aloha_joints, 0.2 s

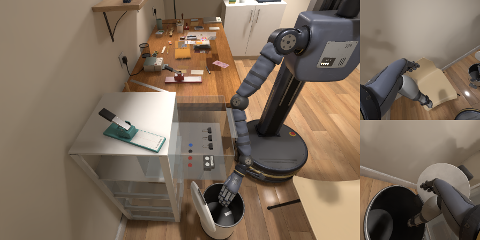R joints 18 31 -50 50 -36 -39 107, 527 -432 445, 21 -25 -95, 83 -47 31, 96, tips 15 -10 123, 21 104 125, 4 105 125, -13 106 122, -28 102 104. L joints 132 9 -82 90 -85 98 -97, 437 -62 1186, 0 0 -100, -100 0 0, 96, tips 15 12 123, 21 -106 124, 4 -106 125, -13 -107 122, -28 -104 102. Torso joints 586. Camera 900 -622 1416, -70 -8 -71, -6 100 -5
[2.305, 0.150, -1.439, 1.579, -1.481, 1.715, -1.701, 1.00, 0.015, 0.012, 0.123, 0.021, -0.106, 0.124, 0.004, -0.106, 0.125, -0.013, -0.107, 0.122, -0.028, -0.104, 0.102, 0.309, 0.547, -0.871, 0.877, -0.629, -0.674, 1.870, 1.00, 0.015, -0.010, 0.123, 0.021, 0.104, 0.125, 0.004, 0.105, 0.125, -0.013, 0.106, 0.122, -0.028, 0.102, 0.104, 0.586]

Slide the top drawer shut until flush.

[2.305, 0.150, -1.439, 1.579, -1.480, 1.715, -1.701, 1.00, 0.015, 0.012, 0.123, 0.021, -0.106, 0.124, 0.004, -0.106, 0.125, -0.013, -0.107, 0.122, -0.028, -0.104, 0.102, 0.255, 0.604, -0.886, 1.055, -0.681, -0.819, 1.933, 0.88, 0.015, -0.001, 0.124, 0.021, 0.096, 0.126, 0.004, 0.099, 0.125, -0.013, 0.101, 0.122, -0.028, 0.097, 0.106, 0.586]
